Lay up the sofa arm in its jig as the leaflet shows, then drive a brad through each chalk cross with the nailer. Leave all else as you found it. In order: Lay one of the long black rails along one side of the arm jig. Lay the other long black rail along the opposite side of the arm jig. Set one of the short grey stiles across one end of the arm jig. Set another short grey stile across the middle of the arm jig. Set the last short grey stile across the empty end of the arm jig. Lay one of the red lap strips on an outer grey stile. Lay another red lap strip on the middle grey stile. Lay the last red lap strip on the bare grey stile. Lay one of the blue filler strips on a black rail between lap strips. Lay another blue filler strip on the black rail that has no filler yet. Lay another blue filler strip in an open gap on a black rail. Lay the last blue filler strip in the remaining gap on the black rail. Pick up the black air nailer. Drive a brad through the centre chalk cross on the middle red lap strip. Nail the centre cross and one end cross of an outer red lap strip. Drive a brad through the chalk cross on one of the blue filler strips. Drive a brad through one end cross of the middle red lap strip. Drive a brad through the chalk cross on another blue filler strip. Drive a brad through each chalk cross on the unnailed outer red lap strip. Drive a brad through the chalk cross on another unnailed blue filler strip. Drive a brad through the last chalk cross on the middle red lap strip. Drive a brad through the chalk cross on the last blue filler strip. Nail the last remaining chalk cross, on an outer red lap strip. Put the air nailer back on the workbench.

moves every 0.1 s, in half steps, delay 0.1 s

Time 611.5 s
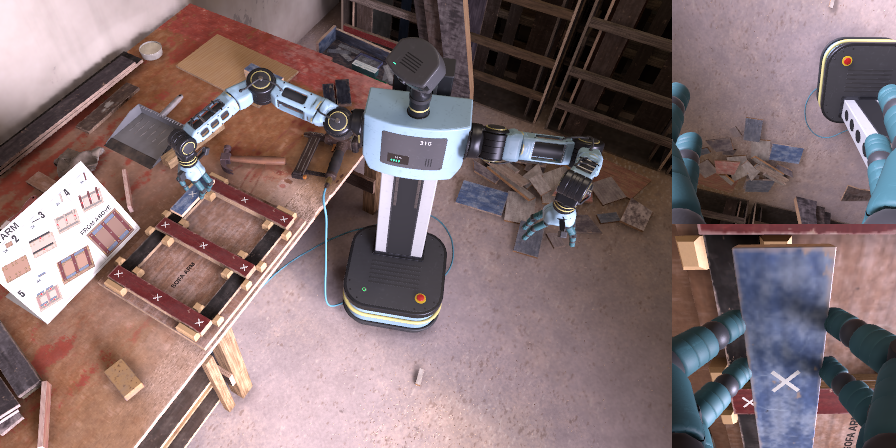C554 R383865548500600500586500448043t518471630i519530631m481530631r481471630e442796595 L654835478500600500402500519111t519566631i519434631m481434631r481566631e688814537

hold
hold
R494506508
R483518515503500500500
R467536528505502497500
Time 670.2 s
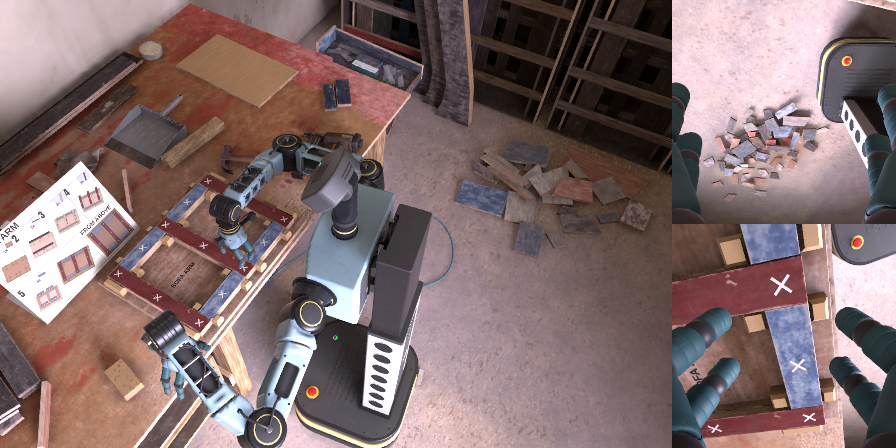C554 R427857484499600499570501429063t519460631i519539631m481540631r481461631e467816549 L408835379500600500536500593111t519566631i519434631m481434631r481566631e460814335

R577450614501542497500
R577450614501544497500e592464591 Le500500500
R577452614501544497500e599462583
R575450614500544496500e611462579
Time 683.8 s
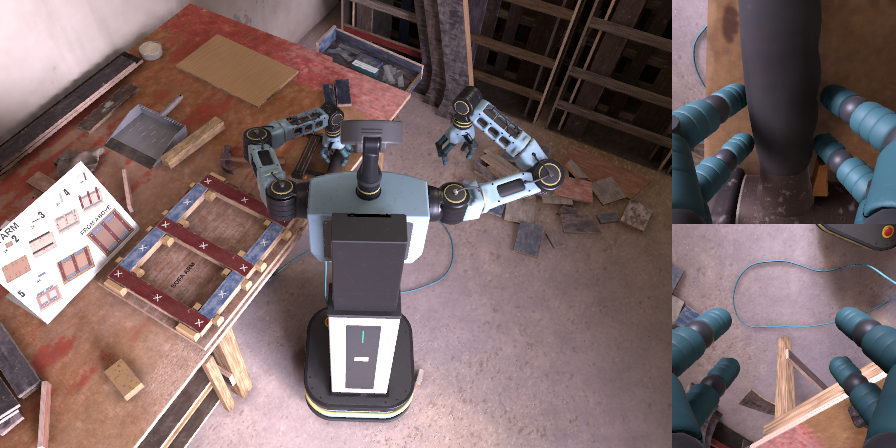C554 R594830553500600499405499469063t519460631i519539631m481540631r481461631e647805506 L501889604508600500405508531040t519528631i519472631m481473630r481527630e439821555

Lt500496500
Lt500501500i500499500m500504500r500501500
Lt500490497i500516496m500515495r500485495
Lt500476491i500536485m500534484r500465484
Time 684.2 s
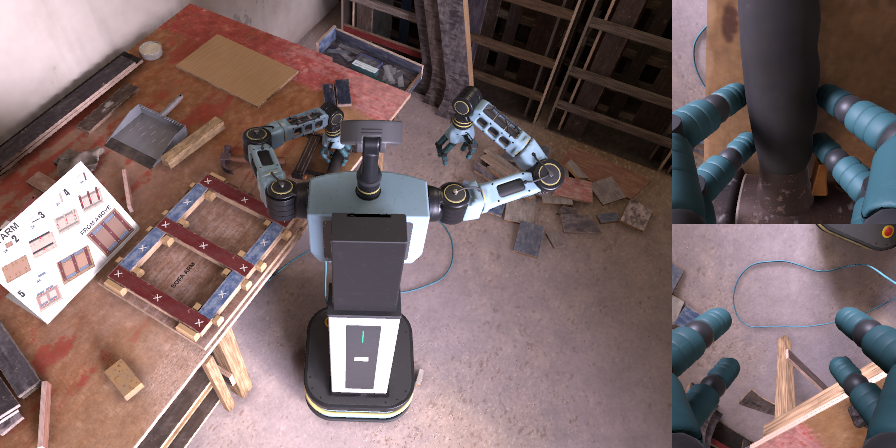C554 R594830553500600499405499469063t519460631i519539631m481540631r481461631e647805506 L501889604508600500405508531037t519526631i519473631m481476631r481525631e439821555

Lt500465483i500549470m500547469r500452469
Lt500465482i500549468m500548467r500452467
Lt500466483i500549469
Lr500453468
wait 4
L500496498
hold
L500494498
hold
hold
R500496498 L498492498
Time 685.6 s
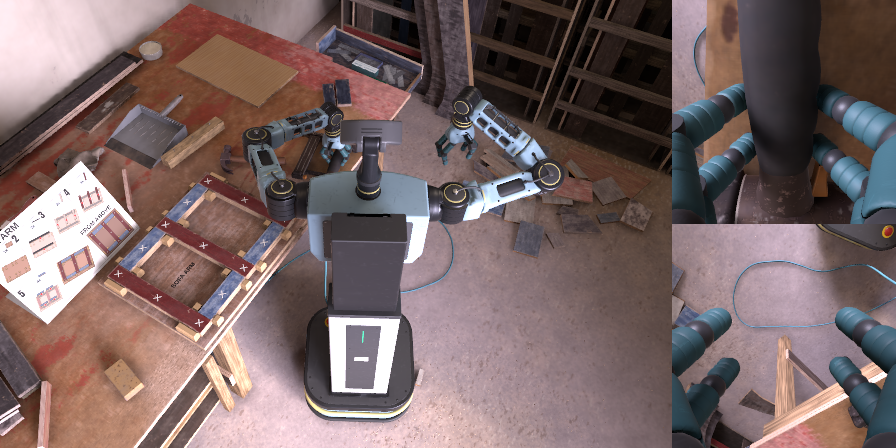C554 R594830553500600499405499469063t519460631i519539631m481540631r481461631e647805506 L501889604508600500405508531034t519524630i519474631m481477630r481523630e438821555

R500484496e500486502 L498480498e504482502
R498468496e500468502 L498464498e504464502
R498450496e500450502 L498444498e504446502
R498436496e498440504 L500426496e502436502
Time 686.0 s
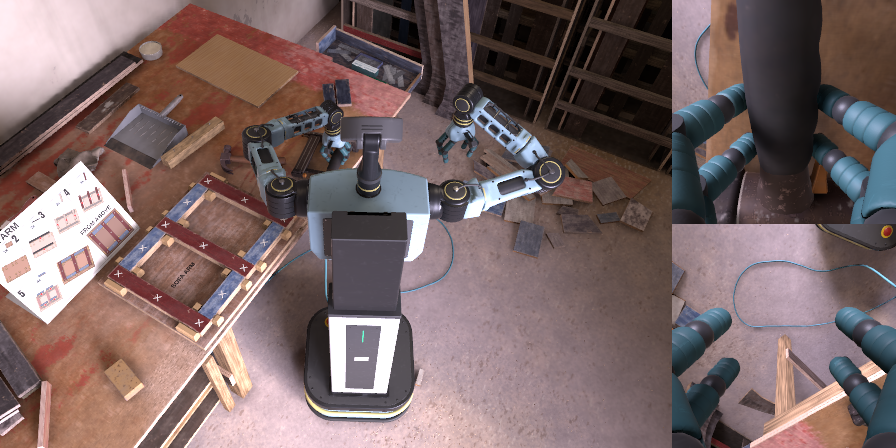C554 R594826553500600499405499469063t519460631i519539631m481540631r481461631e647801506 L501886604508600499405508531033t519524630i519474630m481477631r481523630e439817555

R498430494e498440508 L500420496e500434502
R500432494e498442508 L500414496504500502500e500432502
R500436496e498442506 L498420498e500434502
R500440496e498444504 L498426498e502438502
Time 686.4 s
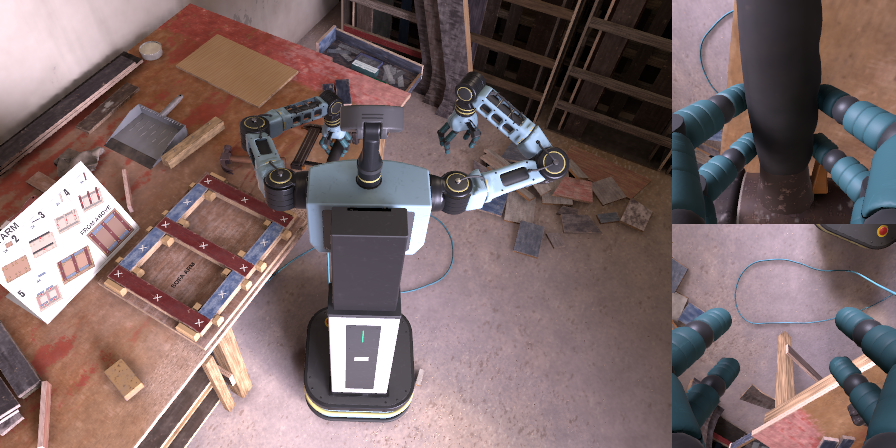C554 R594815553500600499405499469063t519460631i519539631m481540631r481461631e647792507 L501874604509600499405508531033t519524630i519474630m481477631r481523630e438807555

R500442496e498444504 L498434498e502440502
R498446496e498448504 L500438496e504444502
R498452496e500448502 L500444496e504446502
R498462496e500452498 L500454496504500502500e506452502
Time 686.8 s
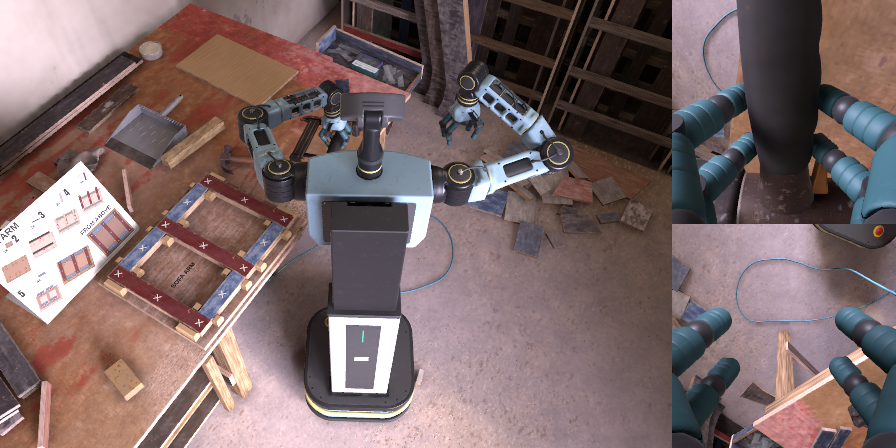C554 R594806553500600499405499469063t519460631i519539631m481540631r481461631e647783507 L501865604508600499405508531033t519524630i519474630m481477631r481523630e438798555

hold
hold
R500496496 L498488498504500502500
hold
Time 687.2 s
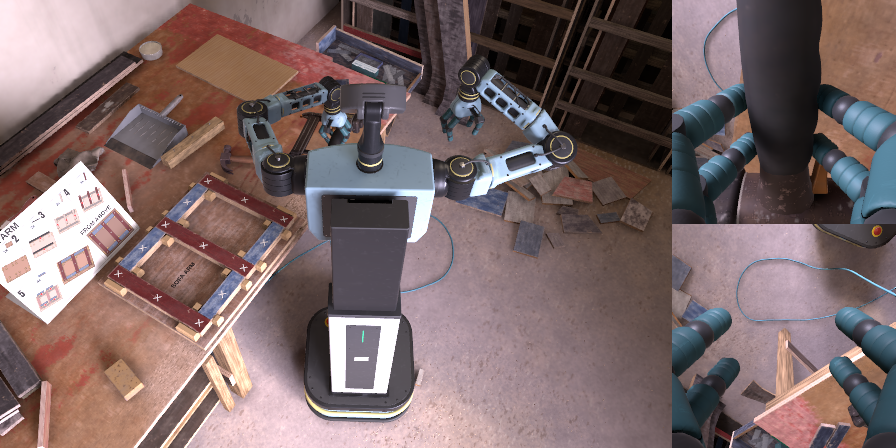C554 R594804553500600499405499469063t519460631i519539631m481540631r481461631e647779506 L501862604508600499405508531033t519524630i519474630m481477631r481523630e438794555

hold
hold
hold
hold
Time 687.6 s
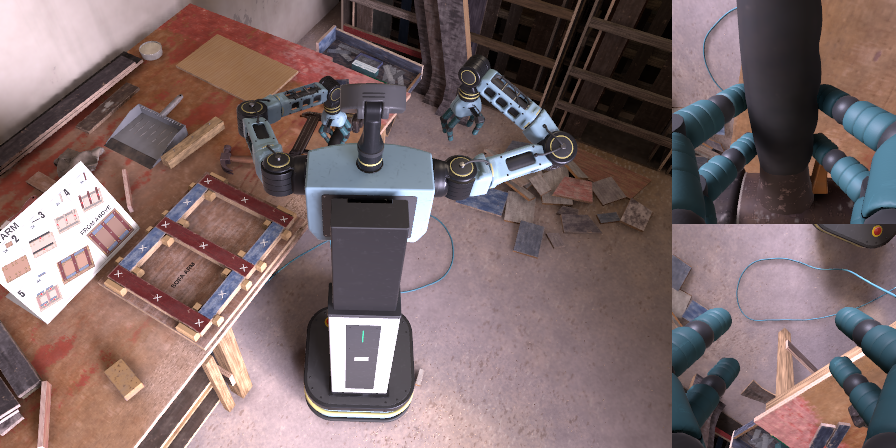C554 R594804553500600499405499469063t519460631i519539631m481540631r481461631e647779506 L500862604508600499405508531033t519524630i519474630m481477631r481523630e438794555

hold
L500490496
L502486494504500498500
L504482490502498494500
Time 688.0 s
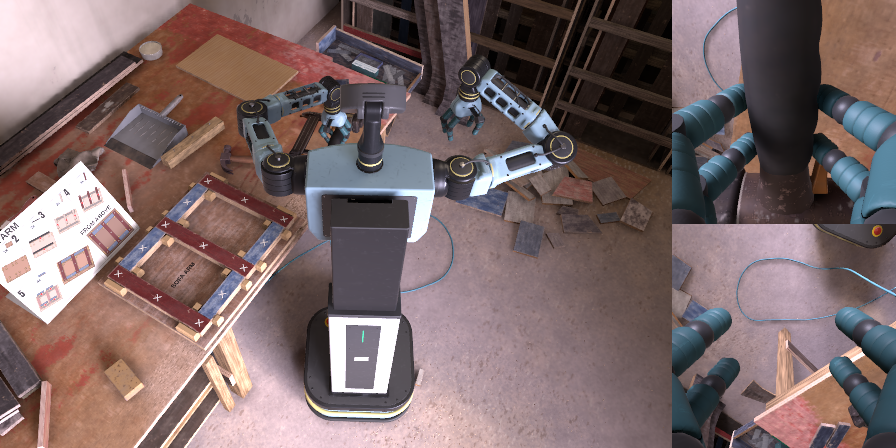C554 R594804553500600499405499469063t519460631i519539631m481540631r481461631e647779506 L501862604509600499405508531033t519524630i519474630m481477631r481523630e438794555

R494500496500500504500 L507472482499496484500
R490504500498502510500 L511464474495494474500
R480508505497504518500 L515456467493494466500
R472514509493508528500 L517452463491494460500
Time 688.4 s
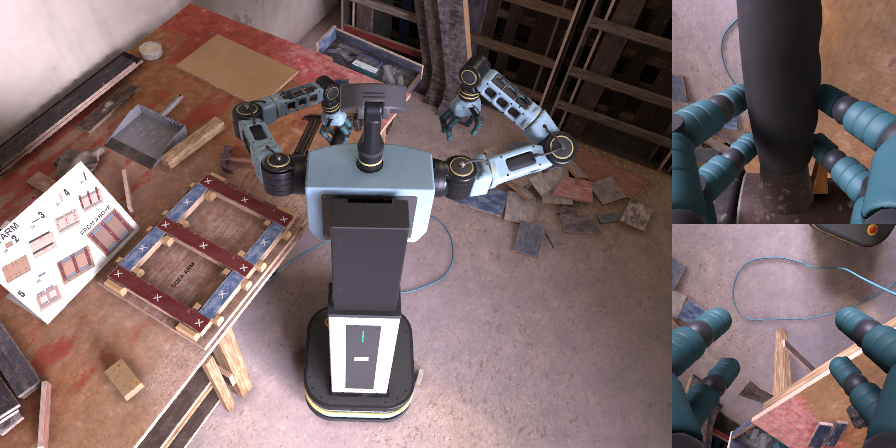C554 R593805554495600498405495470063t519460631i519539631m481540631r481461631e647779506 L503858601521598497406521528033t519524630i519474630m481477631r481524630e433795552

R464518513491510536500 L519452461491492458500
R461522517491510542500 L521450461490492456500
R459522519492512546500 L521450461490492456500
R457524520492512546500 L521450461492494454500
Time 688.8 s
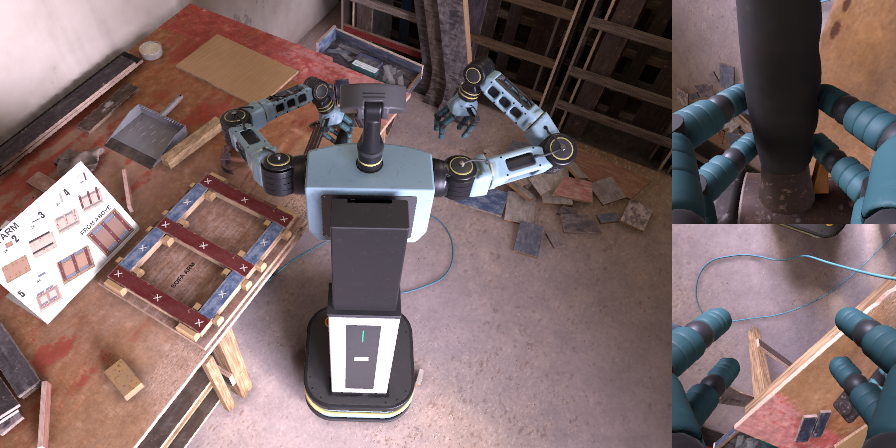C554 R586808557473596494407473476063t519460631i519539631m481540631r481461631e648781505 L507852595545589492414546522033t519525630i519475630m481478630r481524631e425797547

R455524518490512546500 L521452459492494454500
R455526518492510546500 L519456459492492454500e463518465
R453526520492512548500 L519458461492492454500t499467484r500452467e467520465
R451526520494512548500 L519462461492492454500e469522463
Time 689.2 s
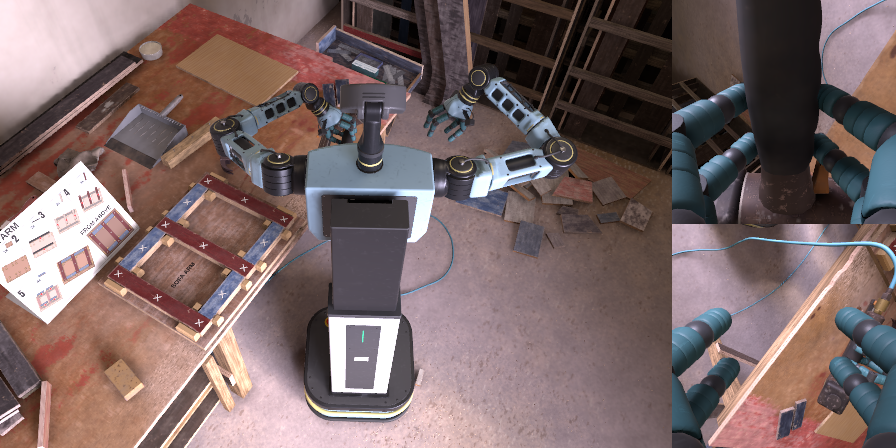C554 R578812560449585491416448484063t519460631i519539631m481540631r481461631e648783503 L511845588567574489428568515033t519525630i519475630m481478630r481524631e419801541

R449528522494512548500 L521464461494494454500e473524463
R447530522494512548500 L521466461494494454500e475526463
R445532522496512548500 L521466461496492454500e479530463
R443532524496512548500 L519468461496492454500e481532461
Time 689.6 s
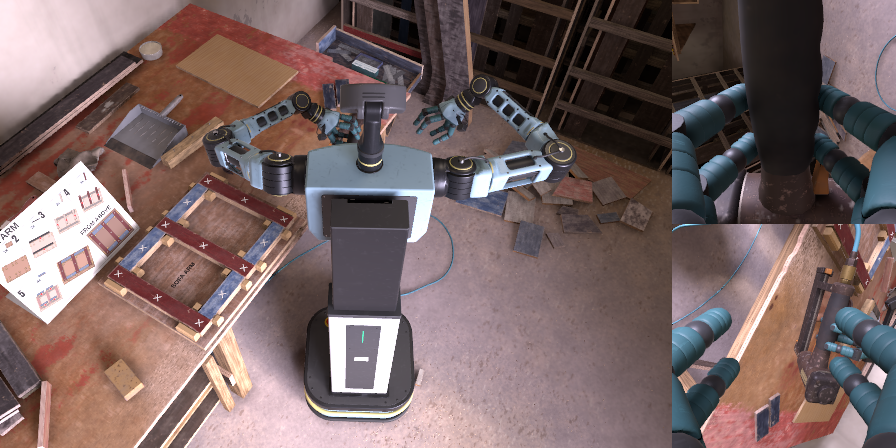C554 R569817565427568492432427491063t519460631i519539631m481540631r481461631e648786503 L515840583584553490448585509033t518525630i519475630m481478630r481524631e414805535

R441534524498514546500 L519470461498492454500e485534461
R439536524498514546500 L519472463498492454500e491538462
R437536524498514546500 L521474463498494454500e495542462
R437536524498514548500 L521474463496494454500t500466484i500547470e501548462
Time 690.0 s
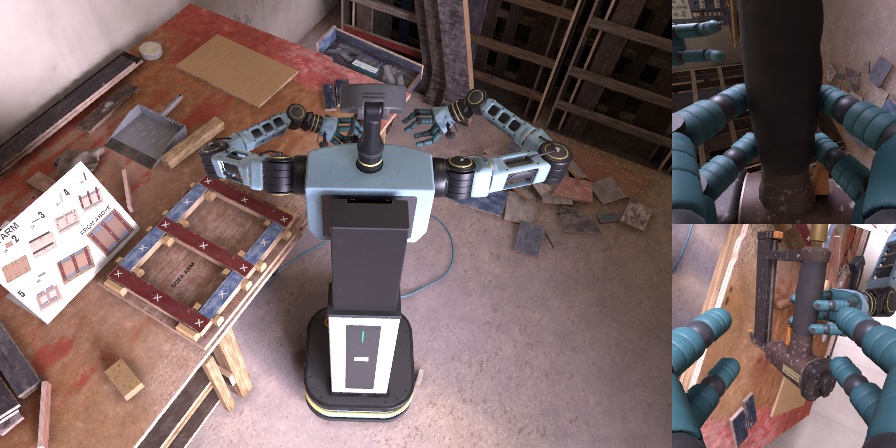C554 R559822569412547496453412497063t519460631i519539631m481540631r481461631e647790506 L519835577595529493472596505033t518525630i519475630m481478630r481524631e412812528

R439534524500514546500 L521476465496494456500
R445532522499512542500 L519478467499494460500
R457526516499510532500 L515480473499494470500e515552463
R468518509499508522500 L509484480501496478500e515544471
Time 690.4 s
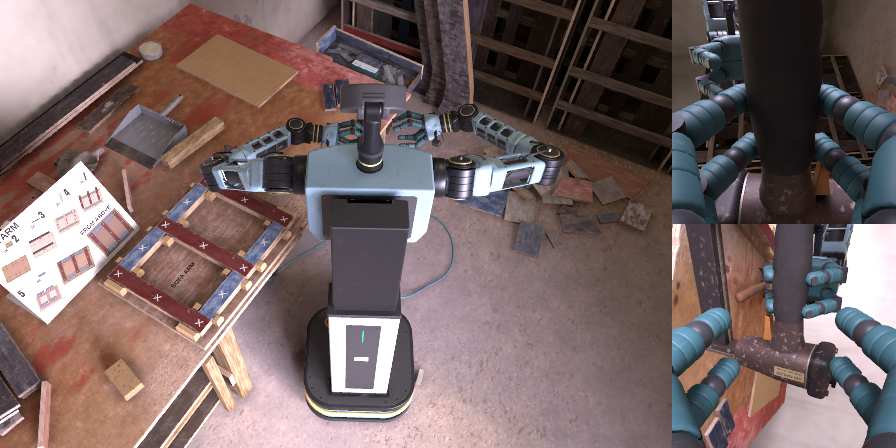C554 R550827574403524502476403500063t519460631i519539631m481540631r481461631e645797510 L523832572600506496494600502033t519525630i519475630m481478630r481524631e413820522

Le511530482
R490502500
L500494494502500498500
L500494496502500498500
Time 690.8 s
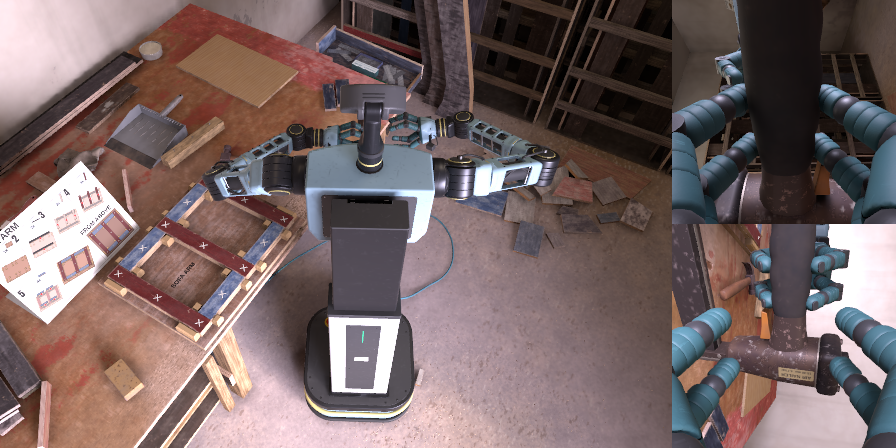C554 R548828575402519504481402501063t519460631i519539631m481540631r481461631e644799511 L523831571600501497499600501033t519525630i519475630m481478630r481524631e414823519

hold
hold
hold
hold
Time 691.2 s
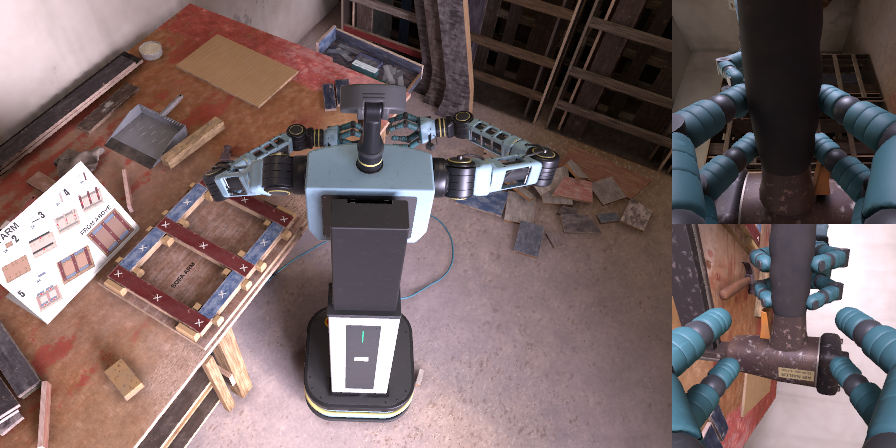C554 R548828575402519504481402501063t519460631i519539631m481540631r481461631e644799511 L523831571600501497500600501033t519525630i519475630m481478630r481524631e414824519

R498496494 L500496494
hold
hold
L500494496502500498500
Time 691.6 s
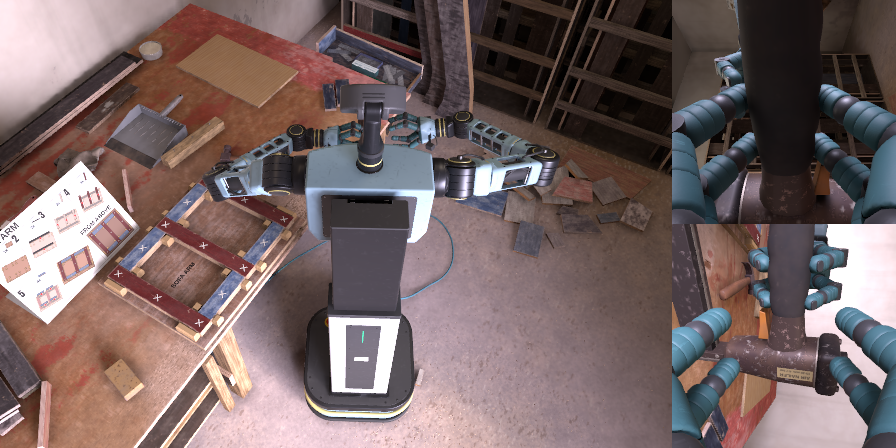C554 R547828575402520504481402501063t519460631i519539631m481540631r481461631e644799511 L523831571600501497500600501033t519525630i519475630m481478630r481524631e414824519

hold
hold
hold
hold
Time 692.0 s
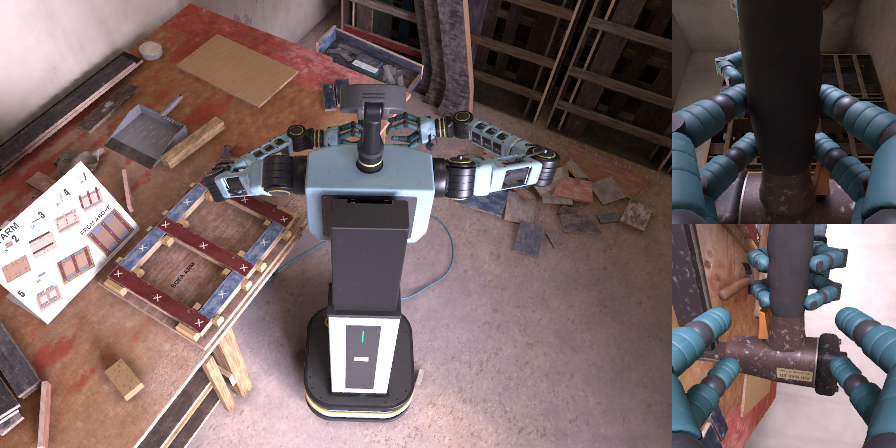C554 R548828575402519504481402501063t519460631i519539631m481540631r481461631e644799511 L523831571600500497500600501033t519525630i519475630m481478630r481524631e414824518

hold
hold
hold
B499501505
B498504514
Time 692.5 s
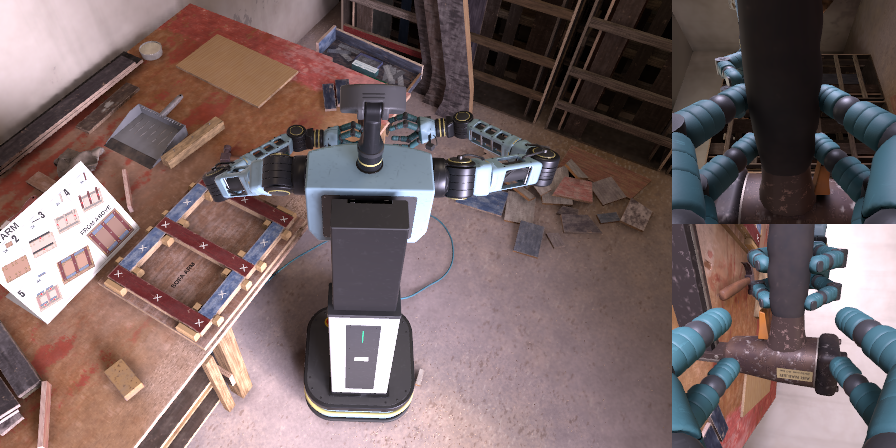C554 R547828575402519504481402501063t519460631i519539631m481540631r481461631e644799511 L523831571600500497500600501033t519525630i519475630m481478630r481524631e414824518

R498498494 B497506524
B496508533
B495510541
L496494496502500500500 B494513549
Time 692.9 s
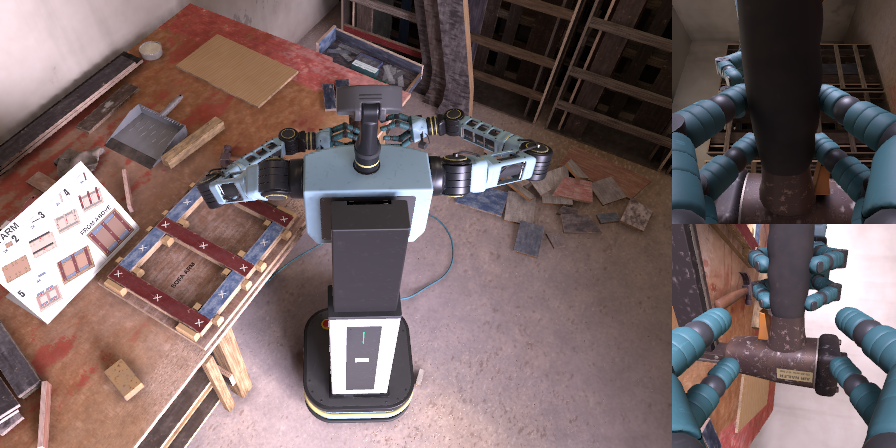C554 R536828575402519496481402500063t519460631i519539631m481540631r481461631e636799521 L513831569600500505500600501033t519525630i519475630m481478630r481524631e407824506

B493514557
B491516563
B490517568
L499494494 B490518573
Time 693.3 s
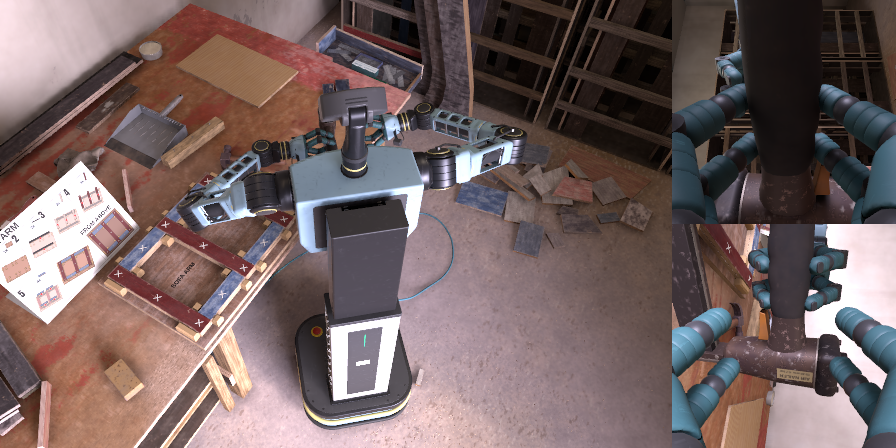C554 R512828573404519479481402496063t519460631i519539631m481540631r481461631e618799538 L489831563597500522500600500033t519525630i519475630m481478630r481524631e396824480

B490519577
B489519580
B489520581
B489520582
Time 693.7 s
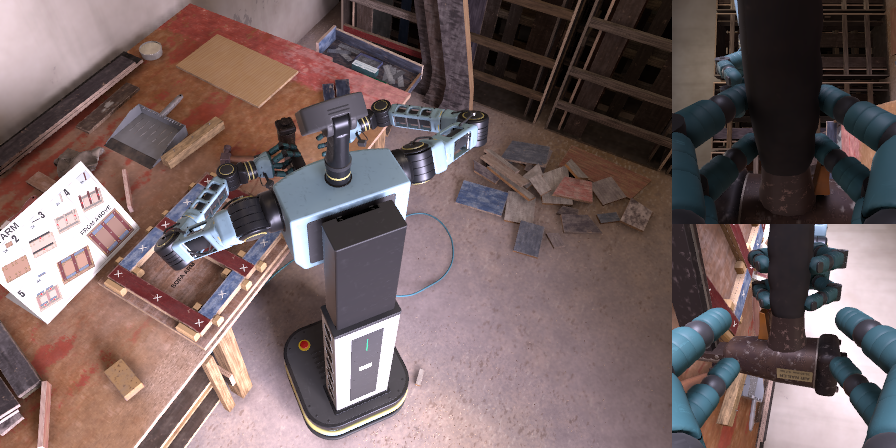C554 R480828563412519457482402492063t519460631i519539631m481540631r481461631e592799554 L461831548590500544500600500033t519525630i519475630m481478630r481524631e389824446

B489520581
B489519579
B489519576
B490518572
